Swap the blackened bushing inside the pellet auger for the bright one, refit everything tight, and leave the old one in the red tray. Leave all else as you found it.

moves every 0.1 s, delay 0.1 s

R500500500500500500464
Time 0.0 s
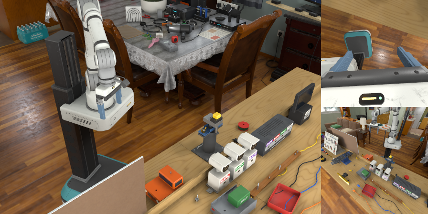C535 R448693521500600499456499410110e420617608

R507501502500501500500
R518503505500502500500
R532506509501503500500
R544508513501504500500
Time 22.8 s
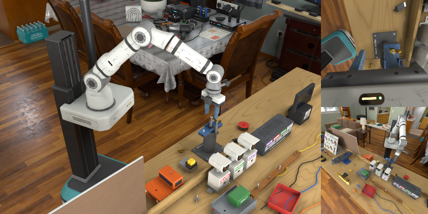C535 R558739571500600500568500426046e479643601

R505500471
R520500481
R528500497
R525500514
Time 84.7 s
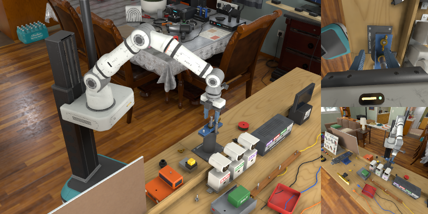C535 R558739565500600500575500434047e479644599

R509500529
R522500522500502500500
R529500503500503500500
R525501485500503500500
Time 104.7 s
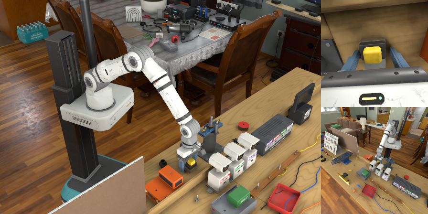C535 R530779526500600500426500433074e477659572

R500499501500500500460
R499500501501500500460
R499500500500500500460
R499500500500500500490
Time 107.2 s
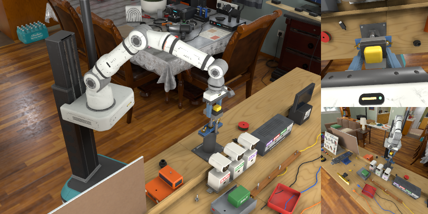C535 R560723553500600500426500433052e478645594

R499505500
hold
R499498500
hold
hold
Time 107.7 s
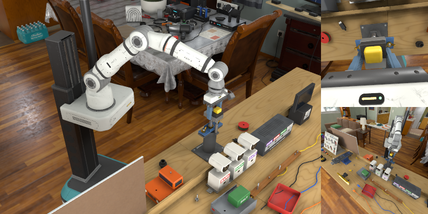C535 R560725553500600500426500433052e479645594

R500504501500499500500
R500509501500498500500
R499512501
R499511500
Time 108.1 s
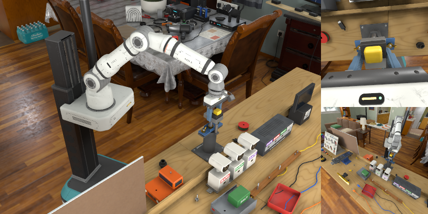C535 R560729554500600500427500431052e479646594

R499506500
hold
hold
hold
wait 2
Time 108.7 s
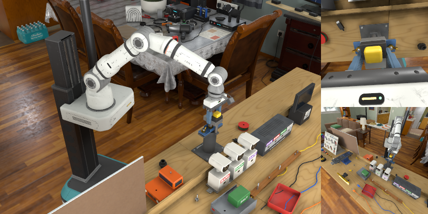C535 R560731553500600500427500431052e480647593

R499497500
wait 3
R500503500
R500509500
R499508500
hold
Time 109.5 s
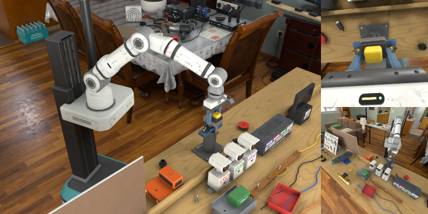C535 R560733553500600500427500431052e480647593

hold
R500503500499500500512
hold
R500502500500500500500
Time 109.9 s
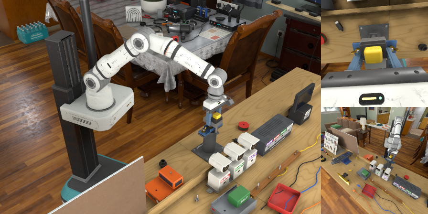C535 R560734553500600500427500431063e480647593

hold
R499497501
R500488501
R500474500
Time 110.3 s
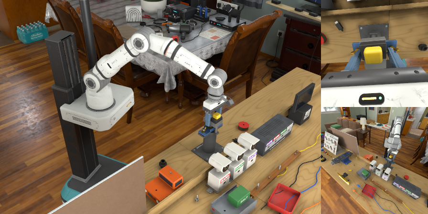C535 R559732554500600500427500432064e480647593

R500459500
R497451499
R484461493
R469479486
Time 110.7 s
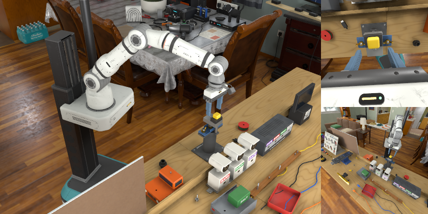C535 R557715553500600500427500431064e475642595

R459503482
R458522482
R459534482
R460537482500501500500
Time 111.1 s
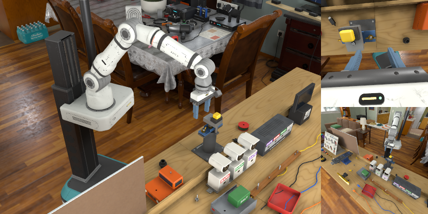C535 R540722545500600500427500431064e465636593

R461538482
R462539483
R463540483
R464540484
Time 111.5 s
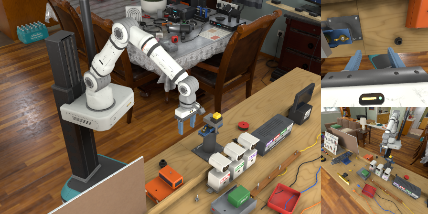C535 R524739537500600500427500432064e461635588

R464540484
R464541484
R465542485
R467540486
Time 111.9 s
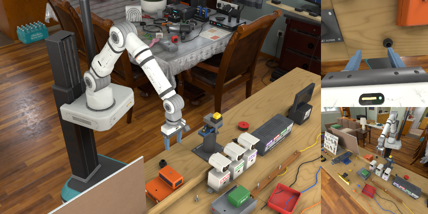C535 R509756531500600500427500432064e459638581

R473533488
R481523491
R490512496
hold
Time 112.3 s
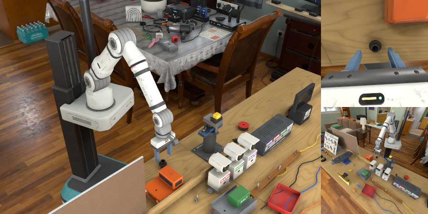C535 R500767527500600500427500432064e458641575

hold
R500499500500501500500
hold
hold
